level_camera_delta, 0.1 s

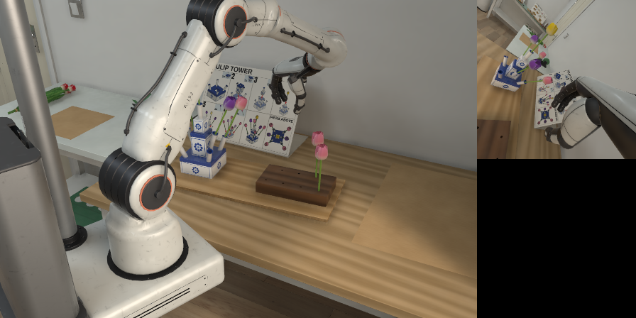R 145 576 1392, 5 96 29, -59 -20 78, 52, tips 21 30 177, 33 103 178, 9 103 178, -14 57 94, -30 56 85. Base. Camera 850, -1 49 87, 100 2 0

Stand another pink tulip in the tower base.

R539508464502500493501t500500500i500499500m500500500r500500500l499500499
